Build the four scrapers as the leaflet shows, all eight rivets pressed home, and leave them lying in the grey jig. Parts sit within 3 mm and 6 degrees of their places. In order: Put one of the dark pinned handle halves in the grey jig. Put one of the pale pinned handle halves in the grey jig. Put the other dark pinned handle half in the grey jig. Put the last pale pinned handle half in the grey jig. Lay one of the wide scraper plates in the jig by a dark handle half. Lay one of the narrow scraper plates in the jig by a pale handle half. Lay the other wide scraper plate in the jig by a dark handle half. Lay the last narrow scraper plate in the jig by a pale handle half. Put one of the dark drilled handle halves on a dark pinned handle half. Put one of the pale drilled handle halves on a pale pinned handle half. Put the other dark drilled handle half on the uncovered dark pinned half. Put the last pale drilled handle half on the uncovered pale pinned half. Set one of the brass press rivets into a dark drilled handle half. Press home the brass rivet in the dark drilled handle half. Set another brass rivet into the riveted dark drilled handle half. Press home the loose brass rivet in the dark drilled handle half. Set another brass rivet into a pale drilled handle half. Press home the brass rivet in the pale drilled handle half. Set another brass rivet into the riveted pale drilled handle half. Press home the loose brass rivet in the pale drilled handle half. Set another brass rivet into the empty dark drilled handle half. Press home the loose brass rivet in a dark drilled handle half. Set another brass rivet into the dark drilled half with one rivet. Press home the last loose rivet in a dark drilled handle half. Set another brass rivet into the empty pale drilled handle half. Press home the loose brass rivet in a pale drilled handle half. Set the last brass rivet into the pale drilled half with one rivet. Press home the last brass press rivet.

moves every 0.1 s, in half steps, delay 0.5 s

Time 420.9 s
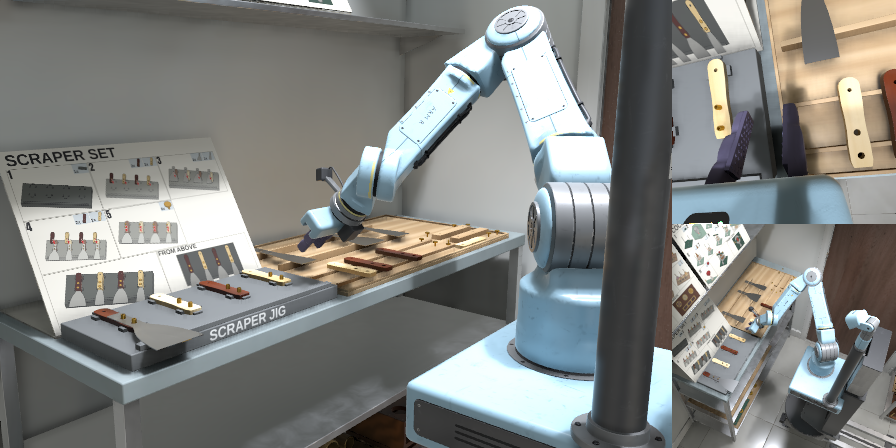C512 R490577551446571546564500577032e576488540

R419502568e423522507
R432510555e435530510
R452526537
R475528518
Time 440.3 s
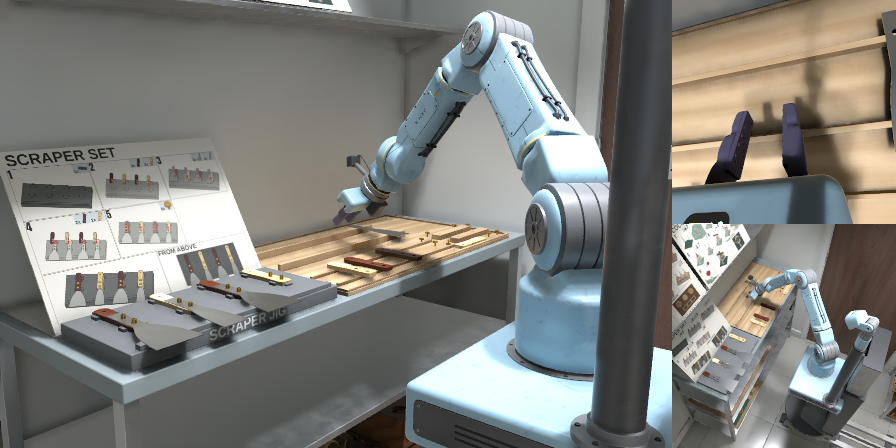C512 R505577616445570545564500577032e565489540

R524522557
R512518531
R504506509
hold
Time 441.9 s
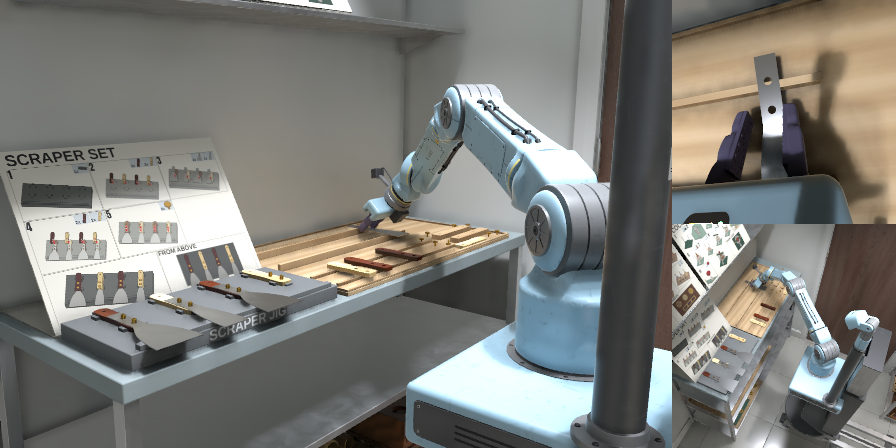C512 R520589650446571546564500576032e560517554

hold
hold
R500496500
R497474493
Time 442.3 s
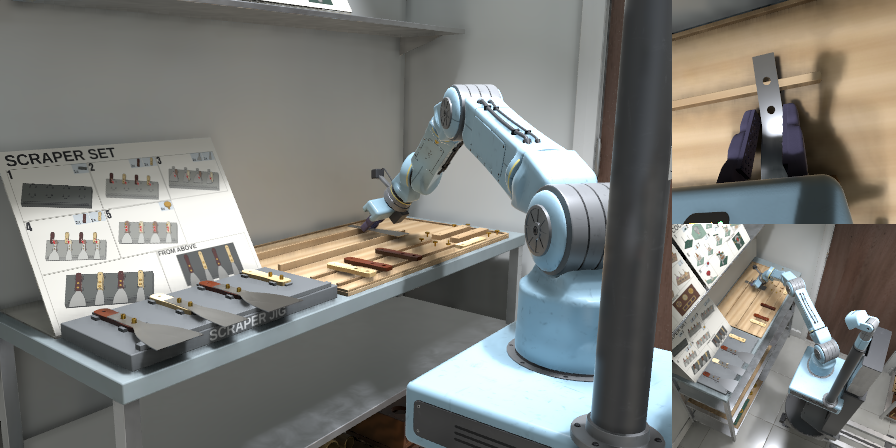C512 R520589650446571546565500576021e559517554

R494450482
R485444456
R476458427
R469476409
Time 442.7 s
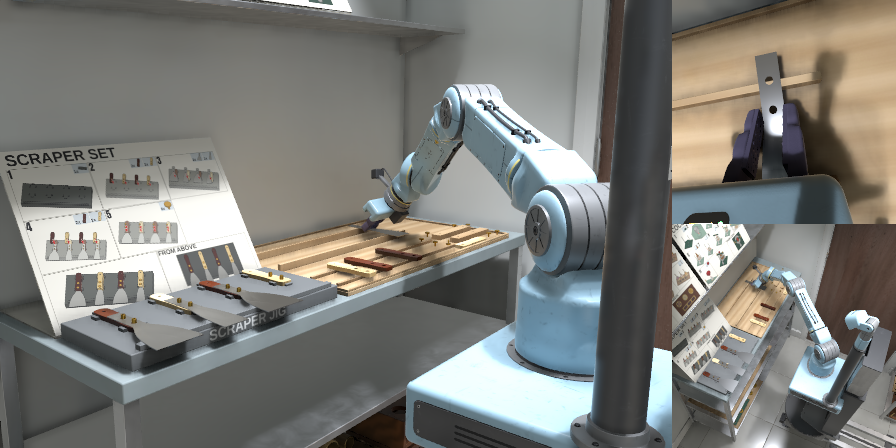C512 R520589650446571546565500576020e559517554

R467492403
R468500401
R468498406
R477498430
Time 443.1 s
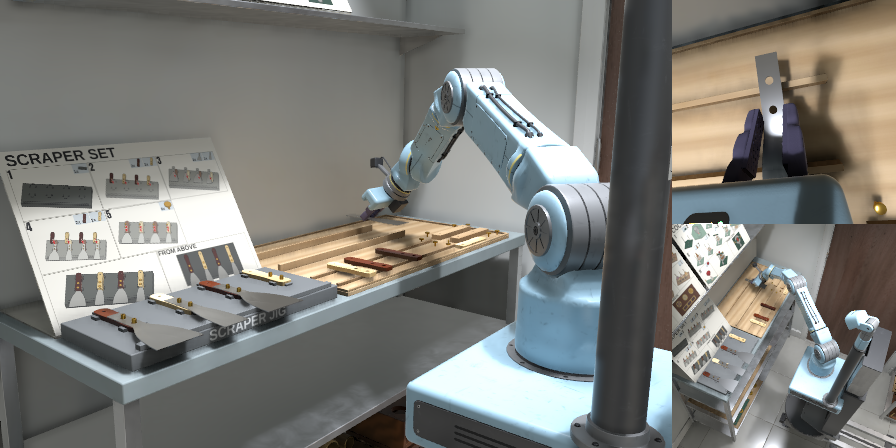C512 R518581645446571546565500576020e559508550

R489500461
R492502474
R489504475
R489506472e565524520
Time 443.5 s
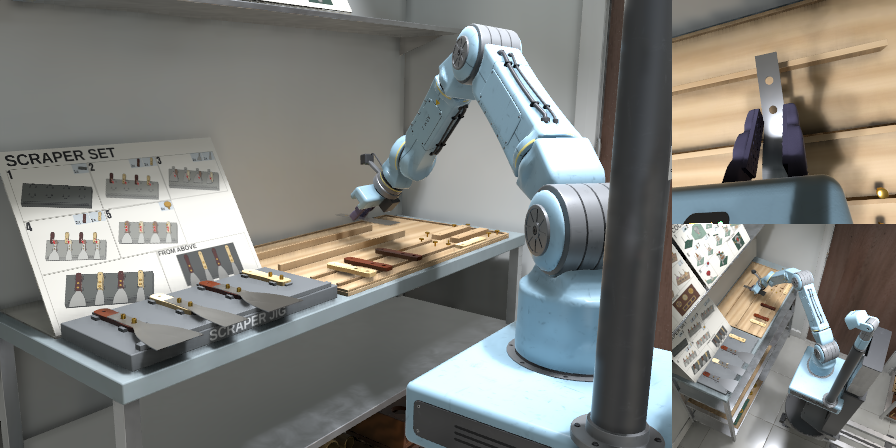C512 R511578624447571547565499576020e563492542

R495500474499500502500e572530520
R494494475e557526514
R487498459e548524510
R474500431e545524511
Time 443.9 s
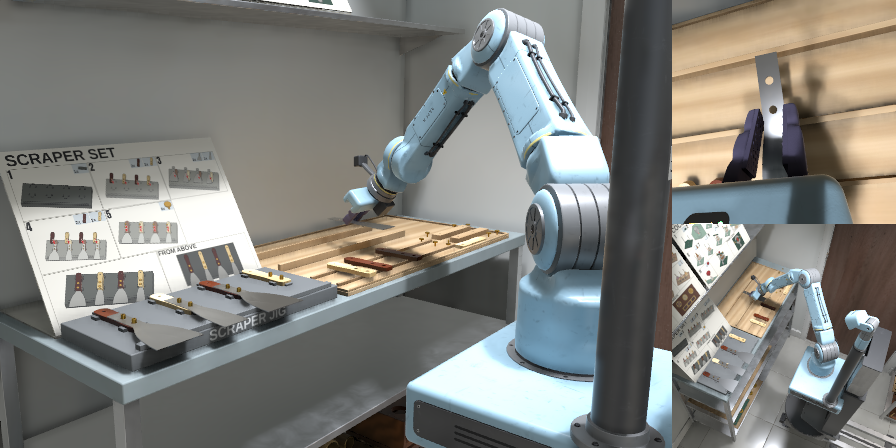C512 R508577613447571546565499576020e571488540

R469498409e537520508
R468496401e520512505
R467500400e502506504
R465500399e486502503
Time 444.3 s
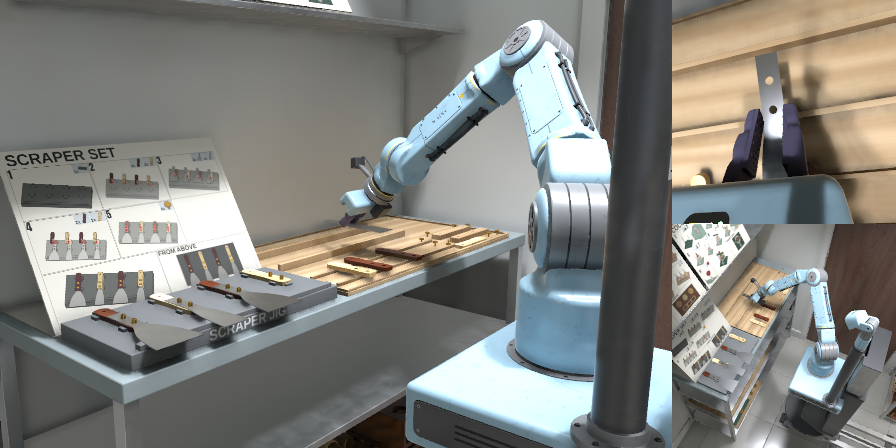C512 R506578607446571546565500576020e585494544

R464500401e476498502
R465500399e467494501
R468500399
R466500398
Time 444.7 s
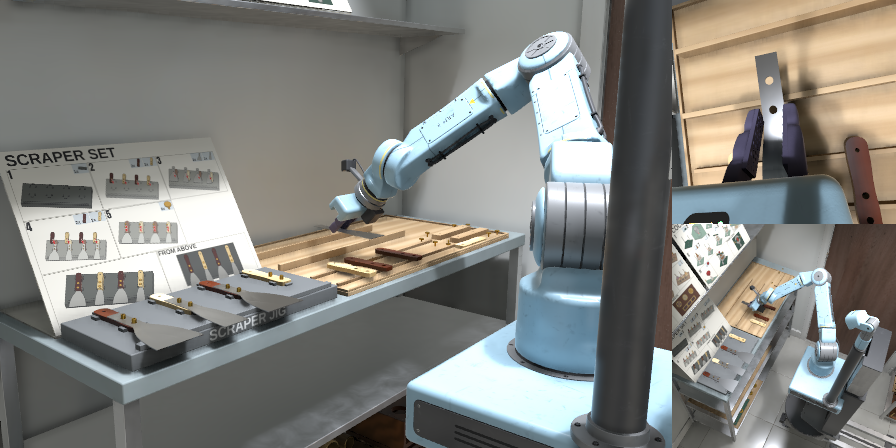C512 R500577588446571546565500576020e593498546

R467502400
R466504402e431494498
R471510412
R477520430
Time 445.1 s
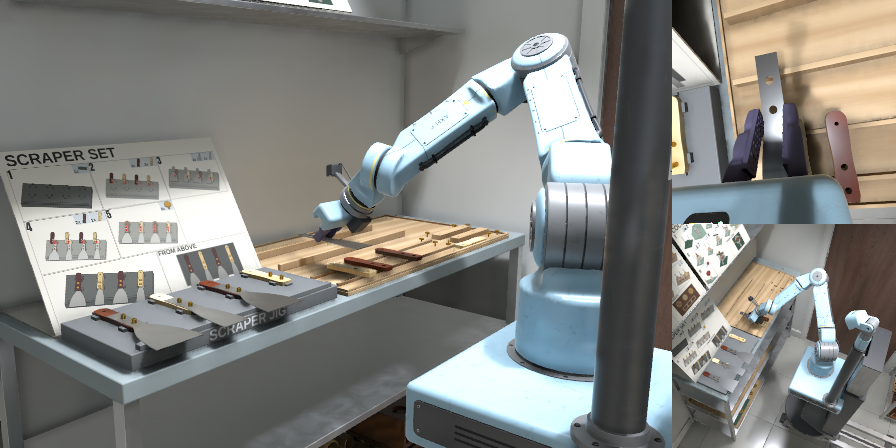C512 R492577566446571546565500576020e588498546

R485522456
R494512480
hold
R500500500
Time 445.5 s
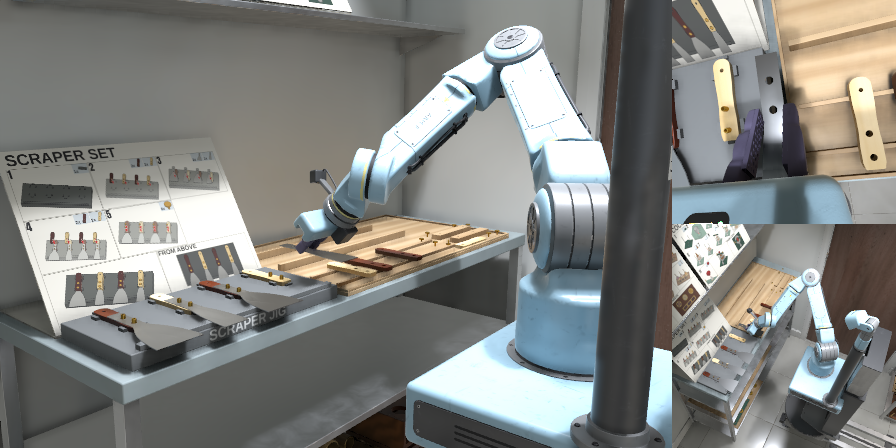C512 R485578544446571546565499576020e574495545

hold
hold
R482510491498498499500
R468520483499496497500
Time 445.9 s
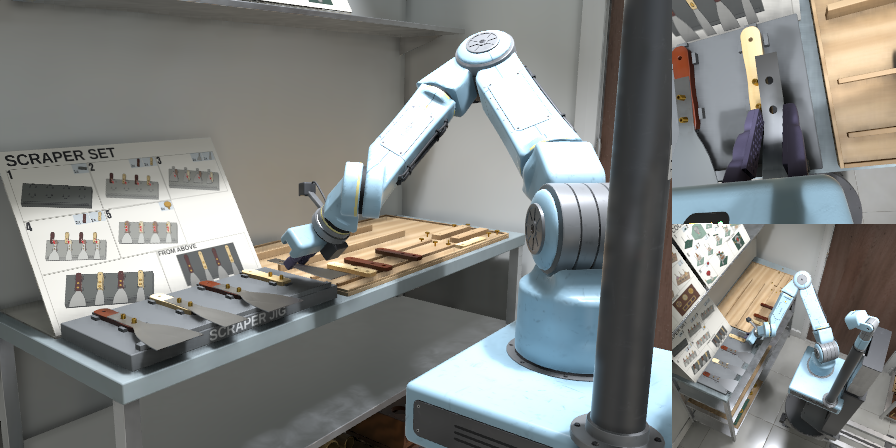C512 R482581534446571546565499576020e564497545

R475518487e466522505
R491508495500500500500
R500504500
R500506500
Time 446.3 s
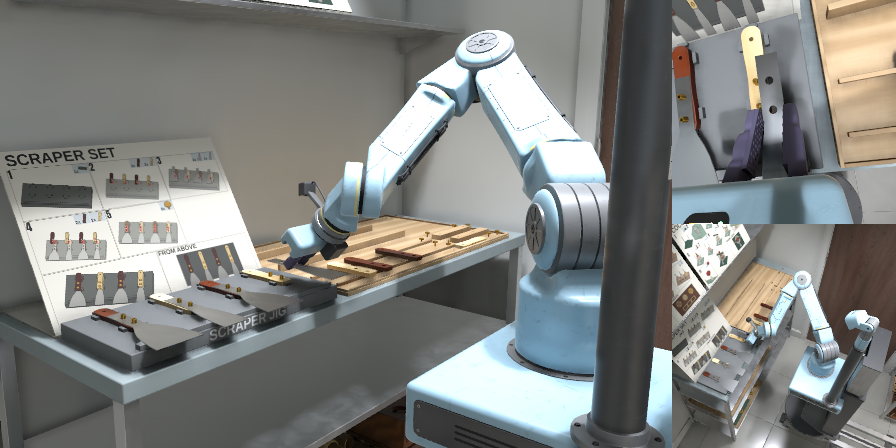C512 R481581534446571546565500576020e564497545

R500506500
R500506500
hold
hold
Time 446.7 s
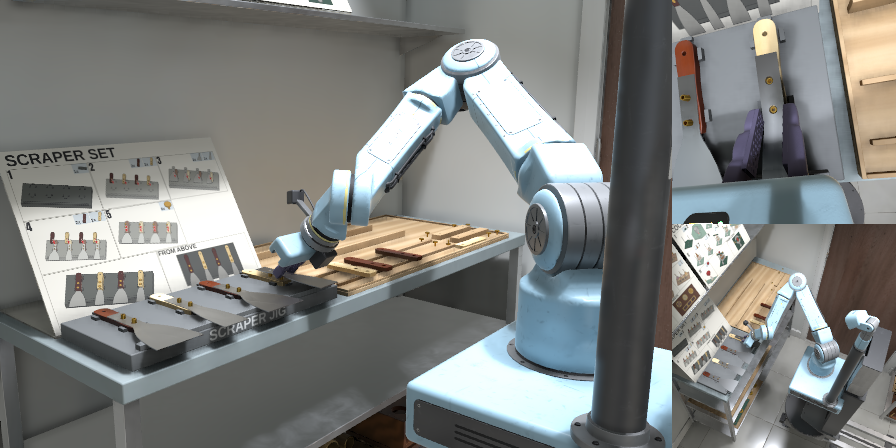C512 R477585532446571545564499577020e558500546

hold
R500500500500500500512
hold
R500500500
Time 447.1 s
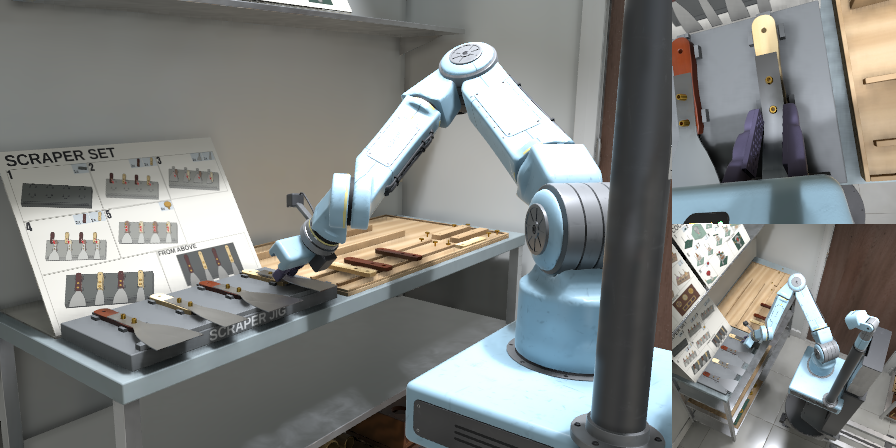C512 R477586531446571545564499577020e557501547

hold
R504486505
R510462511
R527456528
R551468554e591478497
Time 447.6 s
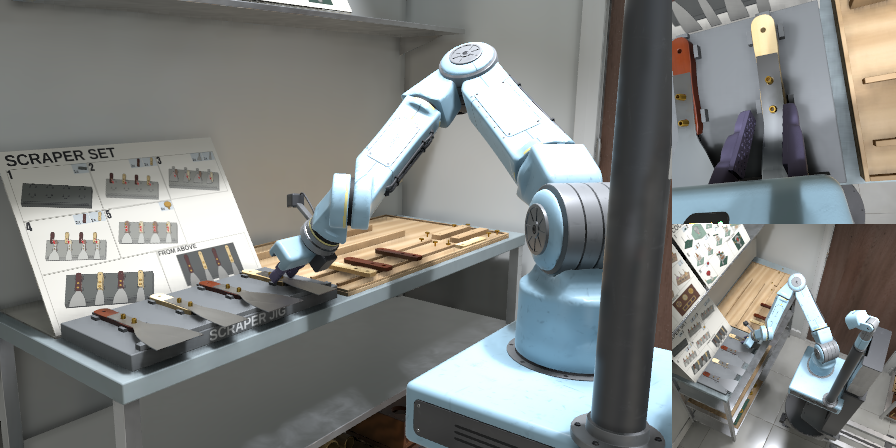C512 R477586531446571545564499577033e557501547

R571484576e612498505
R579494583499502502500e616506502
R577498582e609508498
R578500584501500503500
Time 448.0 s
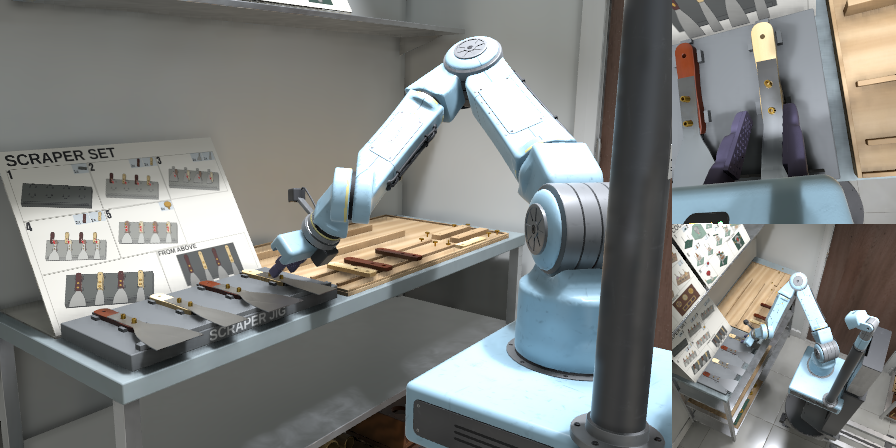C512 R478582533446571545564499577032e560498545

R574502582
R573506580
R567514571500502500500
R552524553e552530499
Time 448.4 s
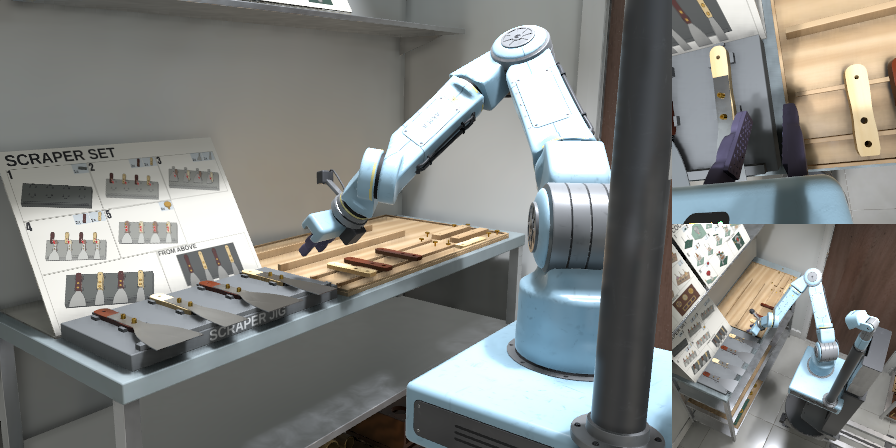C512 R492578547447571545564499577032e582495545

R533524534e535530505
R514512515
hold
hold
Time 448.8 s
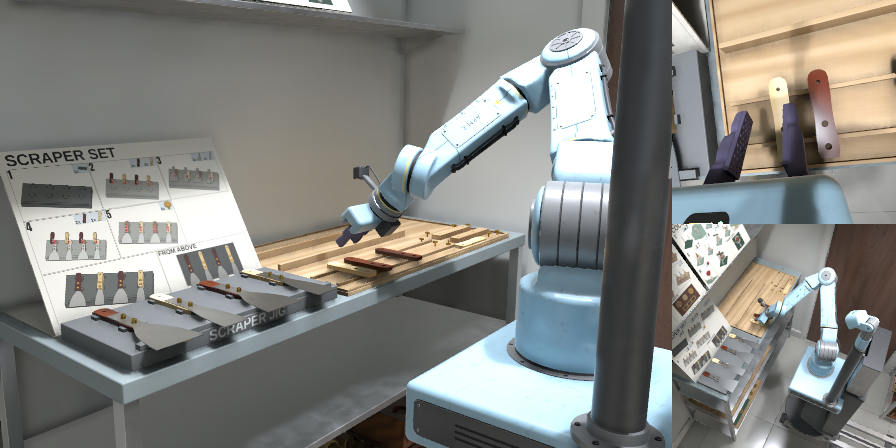C512 R508578565446571545564500577032e603496542

R500500500
R498510499
R498528496
R498538496
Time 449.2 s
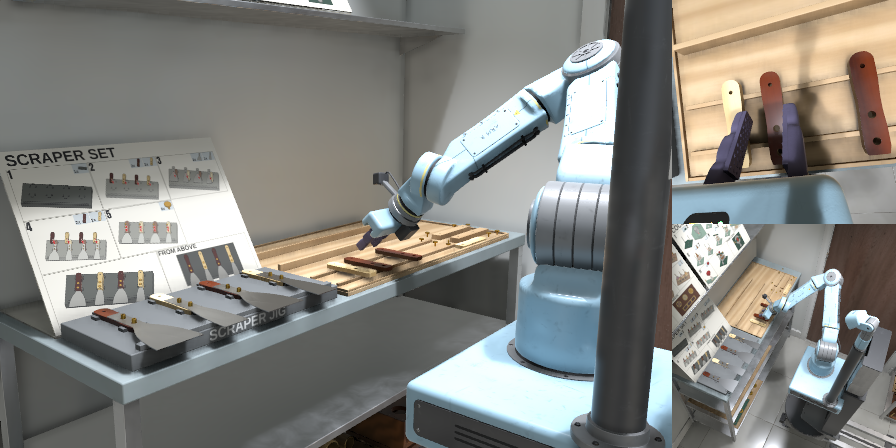C512 R516582573446571545565500576032e611501542

R498536499
R500526500500500500468
hold
hold
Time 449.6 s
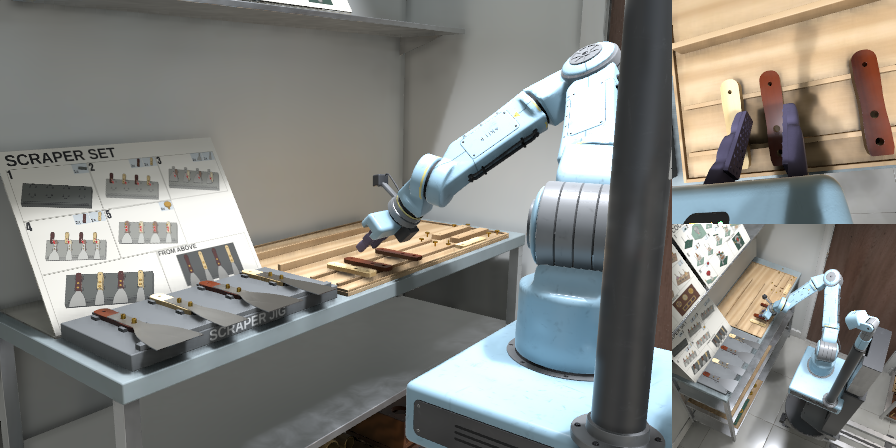C512 R516584573446571546565500576032e611502543

hold
hold
hold
R496486495
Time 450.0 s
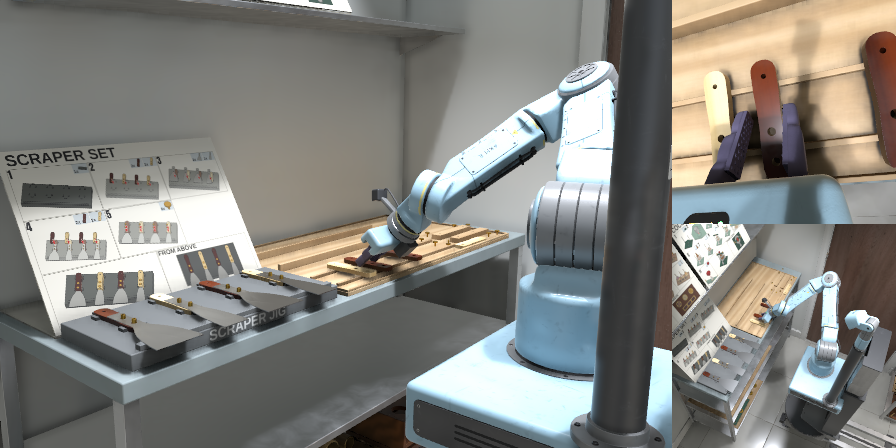C512 R516590573446571546565500576028e611510547

R489458491
R473440475
R452440455
R431456440e435458496
